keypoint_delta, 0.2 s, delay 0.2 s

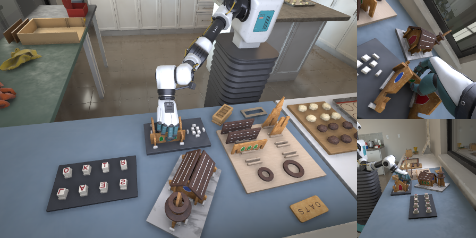R -18 566 489, -16 98 -9, 26 -5 -96, 22, tips 15 28 124, 24 65 126, 6 65 125, -10 40 66, -21 39 59. Base. Camera 624, 3 70 71, 100 -4 0

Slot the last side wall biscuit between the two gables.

R507467499501500496498501504t500500500i499499500m499500500r500500500l500500500 B500500500
